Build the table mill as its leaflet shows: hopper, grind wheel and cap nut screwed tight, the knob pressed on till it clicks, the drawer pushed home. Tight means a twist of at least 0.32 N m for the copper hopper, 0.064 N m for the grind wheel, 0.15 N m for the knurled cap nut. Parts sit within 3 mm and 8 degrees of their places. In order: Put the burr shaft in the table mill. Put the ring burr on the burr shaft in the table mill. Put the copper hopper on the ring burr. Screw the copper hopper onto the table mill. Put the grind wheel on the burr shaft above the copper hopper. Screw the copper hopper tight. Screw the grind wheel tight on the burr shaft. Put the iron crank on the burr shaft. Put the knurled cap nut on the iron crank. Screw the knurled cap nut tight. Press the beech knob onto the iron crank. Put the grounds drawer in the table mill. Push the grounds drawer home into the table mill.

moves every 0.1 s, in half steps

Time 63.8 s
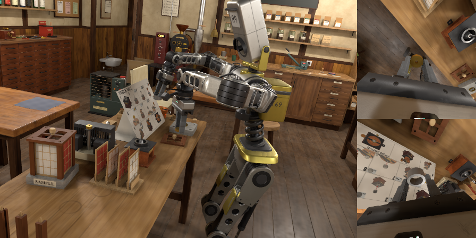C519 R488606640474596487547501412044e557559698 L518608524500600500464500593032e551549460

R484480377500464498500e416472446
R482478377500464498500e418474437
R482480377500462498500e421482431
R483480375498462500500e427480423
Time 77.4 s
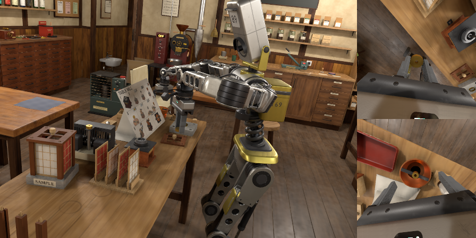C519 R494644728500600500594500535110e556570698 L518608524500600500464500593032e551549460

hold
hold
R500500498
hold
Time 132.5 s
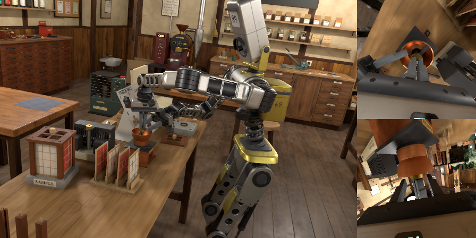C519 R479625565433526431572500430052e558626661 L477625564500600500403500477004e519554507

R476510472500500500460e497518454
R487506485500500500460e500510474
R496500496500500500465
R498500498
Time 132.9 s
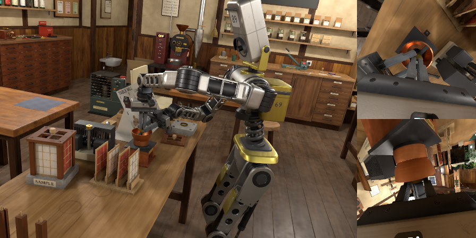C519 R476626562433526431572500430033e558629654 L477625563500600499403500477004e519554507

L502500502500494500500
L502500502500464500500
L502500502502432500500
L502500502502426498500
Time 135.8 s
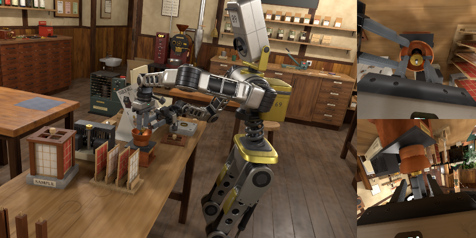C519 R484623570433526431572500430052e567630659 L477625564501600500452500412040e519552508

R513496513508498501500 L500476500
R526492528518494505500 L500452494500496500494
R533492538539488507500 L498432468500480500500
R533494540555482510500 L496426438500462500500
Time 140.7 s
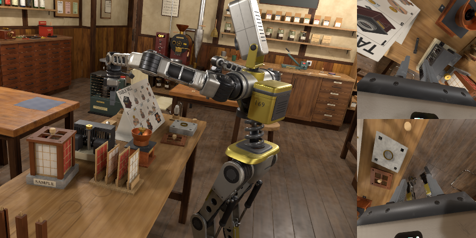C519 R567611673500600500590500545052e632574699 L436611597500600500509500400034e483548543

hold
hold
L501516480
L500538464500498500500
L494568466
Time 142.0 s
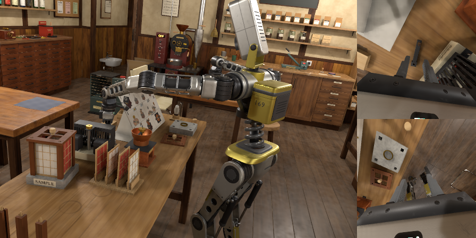C519 R567611673500600500590500545052e632574699 L433653595500600500510500401034e482569551

L504508502
hold
hold
L498526500
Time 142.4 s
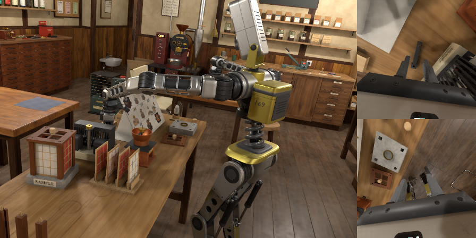C519 R567611673500600500590500545052e632574699 L433654596500600500510500401034e482570551

L498550498
L500556500
L500542500
L500522500
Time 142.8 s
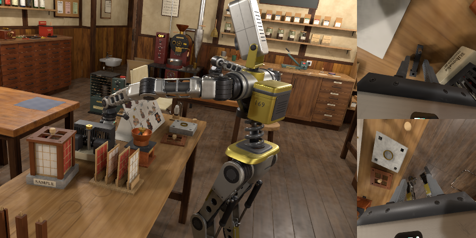C519 R567611673500600500590500545052e632574699 L433665596500600500510500401034e483577555

hold
L500500500
L502500500500500500466
L500500500
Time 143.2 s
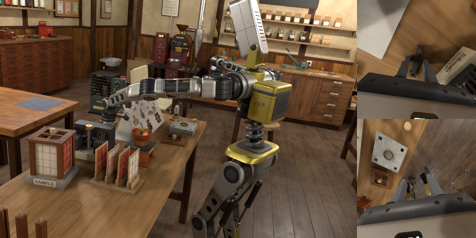C519 R567611673500600500590500545052e632574699 L433665596500600500510500401017e483577555

hold
hold
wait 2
L500474500
L500444500
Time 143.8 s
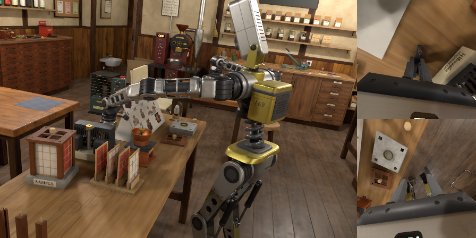C519 R567611673500600500590500545052e632574699 L433663596500600500510500401013e483576554

L498410500e490436477
L502388500500498498500e494430468
L506374496500488500500e495428462
L513374487500478500500
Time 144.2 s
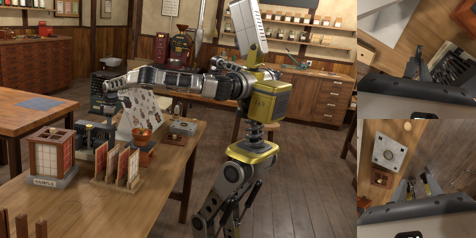C519 R567611673500600500590500545052e632574699 L433641595500600500514500401013e481562547

L534384468498466498500e509444425
L553396448498456498500
L568414433500450498500
L579430424500450498500
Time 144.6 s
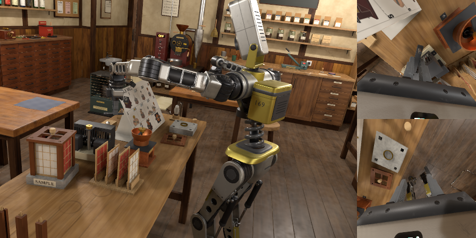C519 R567611673500600500590500545052e632574699 L441620588500600500538500407013e484551527

L587440422500450498500
L589446424500450498500
L596468441500450498500
L600494467498452498500
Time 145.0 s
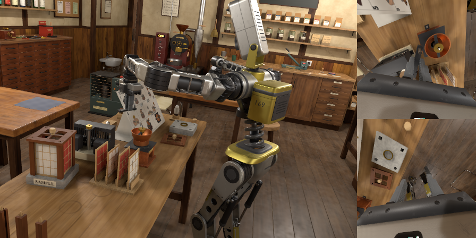C519 R567611673500600500590500545052e632574699 L462608571499600501572501431013e493555505

L596524503498454498500
L586542532500458498500
L565542536500468498500
L544530527500478498500
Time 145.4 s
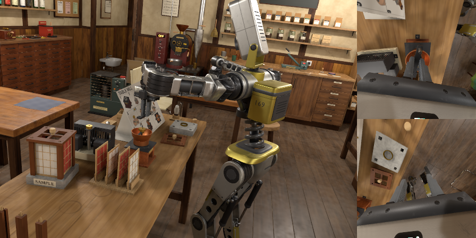C519 R567611673500600500590500544052e632574699 L480614574499600500589501455013e494557503

L523518514500488498500
hold
hold
hold
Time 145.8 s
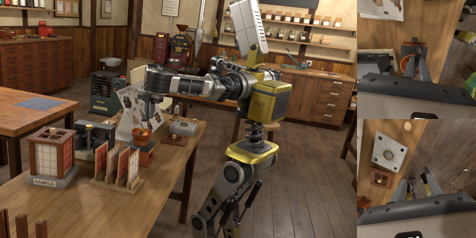C519 R567611673500600500590500545052e632574699 L483616576500600500591500459013e493557505

L495504492500502500500
L493508486500504500500
L495512488
L497514492
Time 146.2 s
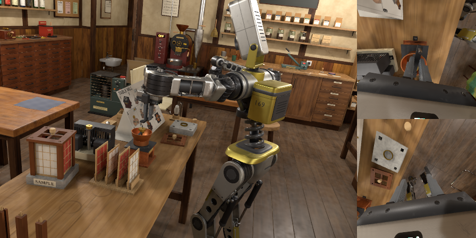C519 R567611673500600500590500545052e632574699 L482618574500600500591500458013e494558503

L500516496
L500518500
L500516500
L500514500
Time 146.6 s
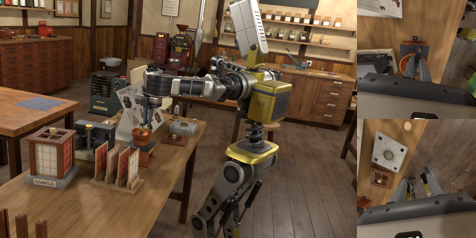C519 R567611673500600500590500545052e632574699 L482622574500600500591500458013e494559503

L500514500
L500514500
L500512500
L500510500
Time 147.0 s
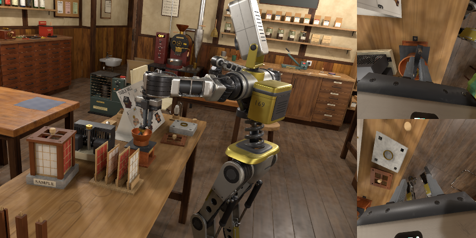C519 R567611673500600500590500545052e632574699 L482625574500600500591500458013e494560503

hold
L500502500
hold
hold
L490500503500476500500
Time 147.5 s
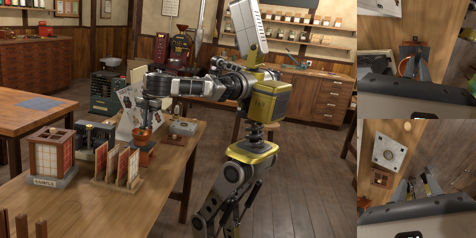C519 R567611673500600500590500545052e632574699 L482625574500600500591500459013e494559503

L484500505500458500500
L488500505502468500500
L496500502502488500500
hold
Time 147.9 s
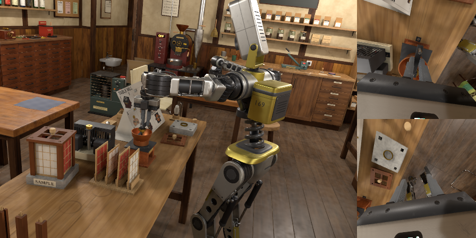C519 R567611673500600500590500545052e632574699 L480625574500600500597500478013e493559504

L500500500500500500500
L500500500500500500521
hold
hold
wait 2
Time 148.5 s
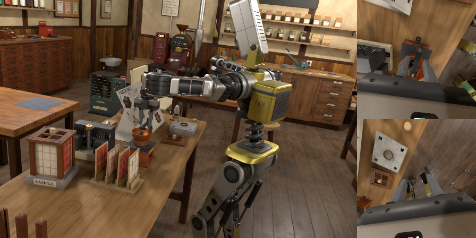C519 R567611673500600500590500545052e632574699 L480625574500600500597500478034e493559504

hold
L500478500
L502454504500502500500
L514440525500510500500
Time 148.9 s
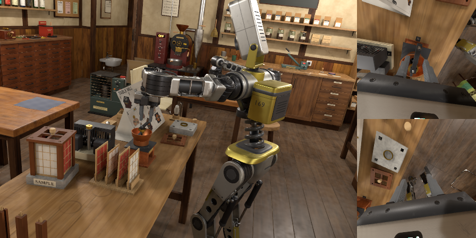C519 R567611673500600500590500545052e632574699 L480619575500600501597500476034e494559504

L529440548500520500500
L541454565500526500500
L547472571500528500500
L540486561500522500500
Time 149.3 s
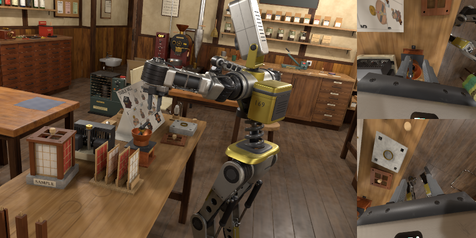C519 R567611673500600500590500545052e632574699 L488610587500600500592500461034e489552515

L527492542500516498500
L513498521
hold
hold
hold
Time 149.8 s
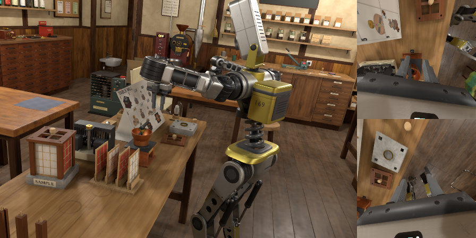C519 R567611673500600500590500545052e632574699 L491609593501600500589499454034e487549521

B500500502
B500500507
B500500515
B500500523
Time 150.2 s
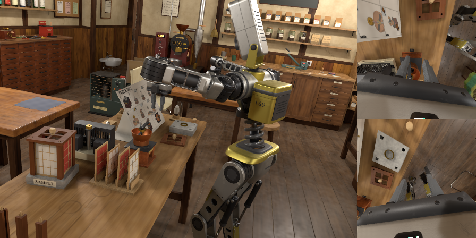C519 R565611672500600500589500546052e629574700 L491609590501600500590500456034e488549518

B500500530
B500500537
B500500544
R498500498 L500500498 B500500551
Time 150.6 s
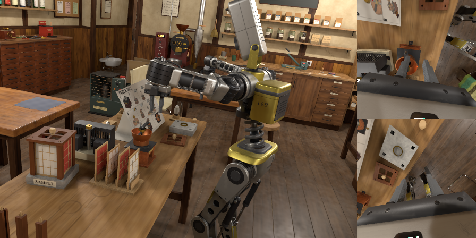C519 R557611668500600500584500554052e616574702 L490609580501600500593500465034e495549506

B500500557
B500500563
B500500568
B500500572
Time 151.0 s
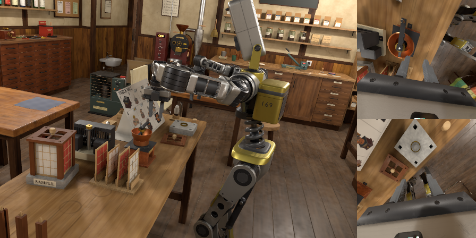C519 R539611657500600500571500570052e592574702 L492609557501600501599500484034e510549487

B500500576
B500500579
L500500498 B500500582
B500500584
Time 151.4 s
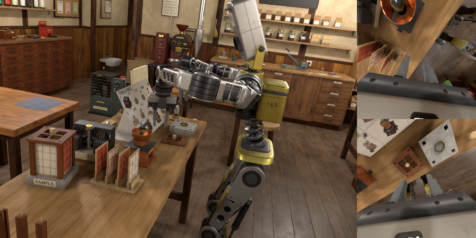C519 R522611640500600500553500585052e563574696 L499609532500600501600500507034e533550468

B500500585
B500500585
B500500584
B500500583
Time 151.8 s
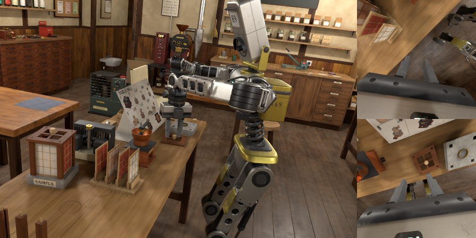C519 R510611620500600500533500594052e534574682 L512609510500600501596500529034e563550454

B500500581
B500500579
B500500575
B500500571
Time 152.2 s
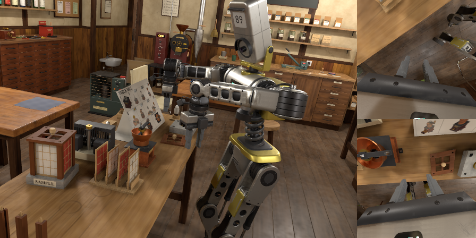C519 R502611594500600500507500600052e511574663 L533609488500600501584500554034e593550448

B500500567
B500500562
B500500556
B500500550
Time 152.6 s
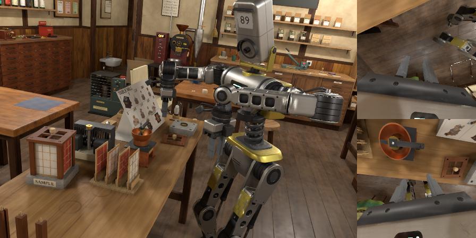C519 R500611575500600500488500599052e497574644 L550609476500600501573500568034e617550448

L498500502 B500500544
B500500536
B500500529
B500500521
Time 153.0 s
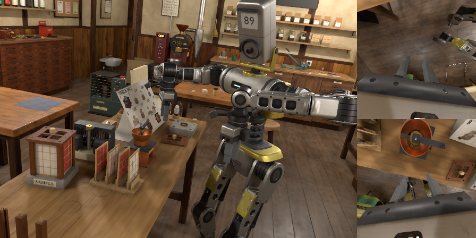C519 R501611563500600500477500597052e490574632 L562609471500600501565500576034e631549450

R500500502 B500500514
L498498500
B498500503
B495500505
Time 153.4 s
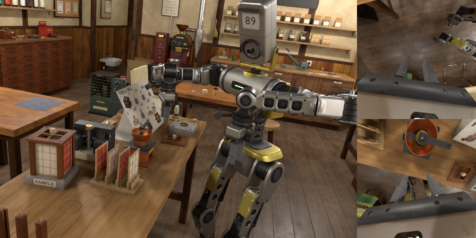C519 R501611561500600500475500597052e489574629 L564609470500600501563500578034e634549451

B490500511
B486500516
B481500520
L502500500 B477499525
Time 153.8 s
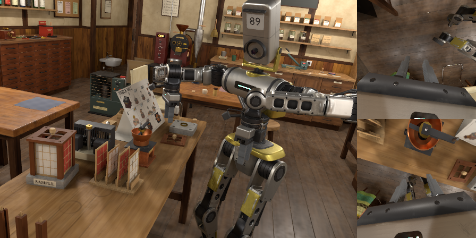C519 R506611560500600500471500596052e491574627 L572609471500600501560499580034e644549456

B473499529
B470499534
B466499538
B462499542
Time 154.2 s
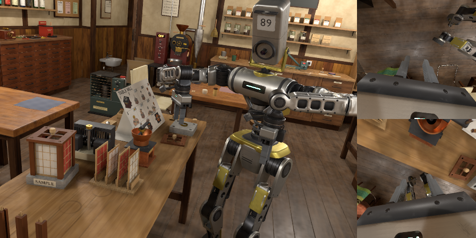C519 R519611558500600500461500592052e497574624 L594609477500600501551499586034e666549468

R500500500 B458498546
B454498550
B451498553
B448497557
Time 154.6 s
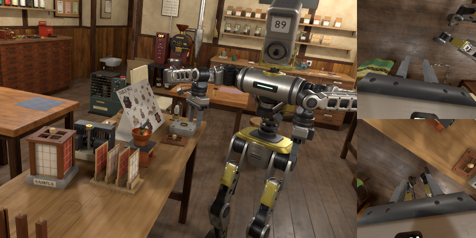C519 R538611558500600500448500585052e506574620 L624609489500600501538499593034e696549491

L502500500 B444497560
B441497564
R502498500 B439496567
B437495570
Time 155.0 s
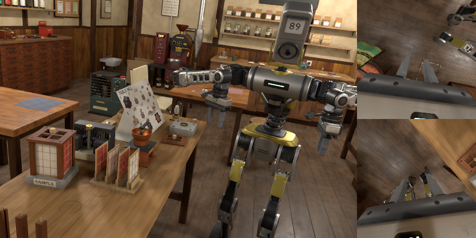C519 R562611562500600501433500574052e519574617 L659609511499600501520500598034e730550526

B435495572
B432496574
B430496576
L500500502 B429495578
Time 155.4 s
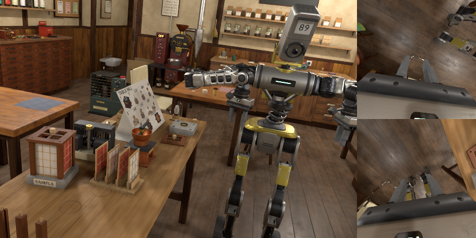C519 R588611572500600501418500558052e534574616 L694609543499600500498499600034e760550574

B427494580
B426494581
B425495582
B424495583
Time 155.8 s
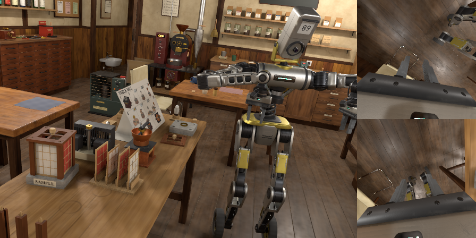C519 R613611589500600500407500536052e550574619 L723609588499600500474500597034e779550633

B423494584
B423494584
B424494584
B424494584
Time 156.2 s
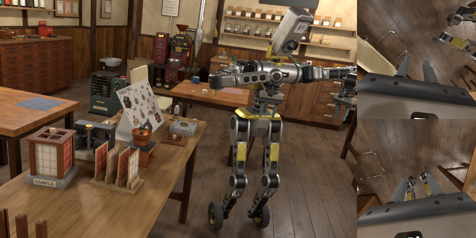C519 R634611614500600500401500512052e565574627 L741609639499600500451500587034e784550697

B424494584
B424494583
B425494581
B427495580
